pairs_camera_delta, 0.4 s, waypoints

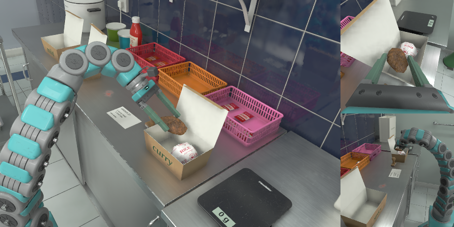R 2 23 879, 66 74 15, -51 58 -63, 61. Camera 1535, 8 -82 -57

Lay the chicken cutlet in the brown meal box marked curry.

position x=-4 y=+12 z=+9 rotation rx=+1.7 ry=+1.5 rz=+9.2 grip=-2
